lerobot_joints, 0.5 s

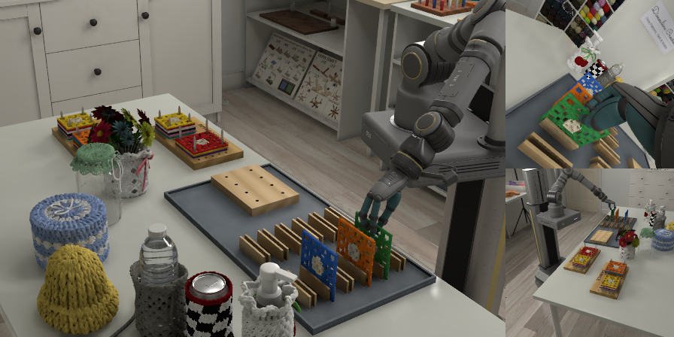R joints -107 46 -52 106 -26 11 82, 363 419 104, 20 6 -98, 93 31 21, 2, tips 13 32 104, 18 46 105, 3 47 105. Torso joints 485. Base. Camera 910 1499 828, -24 -86 -45, -97 26 1
{"j1.pos": -106.8, "j2.pos": 46.5, "j3.pos": -51.8, "j4.pos": 106.2, "j5.pos": -26.2, "j6.pos": 10.9, "j7.pos": 81.7, "grip.pos": 3, "thumb_x.pos": 13.0, "thumb_y.pos": 31.9, "thumb_z.pos": 103.9, "index_x.pos": 17.8, "index_y.pos": 46.4, "index_z.pos": 105.4, "middle_x.pos": 3.4, "middle_y.pos": 47.4, "middle_z.pos": 104.6, "t1.pos": 484.9, "forward.pos": 0.0, "left.pos": 0.0, "turn_left.pos": 0.0}

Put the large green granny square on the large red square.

{"j1.pos": -103.5, "j2.pos": 27.3, "j3.pos": -50.3, "j4.pos": 107.2, "j5.pos": -28.0, "j6.pos": 23.1, "j7.pos": 69.2, "grip.pos": 0, "thumb_x.pos": 13.8, "thumb_y.pos": 37.6, "thumb_z.pos": 102.1, "index_x.pos": 17.7, "index_y.pos": 40.1, "index_z.pos": 103.4, "middle_x.pos": 3.5, "middle_y.pos": 46.7, "middle_z.pos": 104.2, "t1.pos": 484.9, "forward.pos": 0.1, "left.pos": -0.2, "turn_left.pos": 0.0}
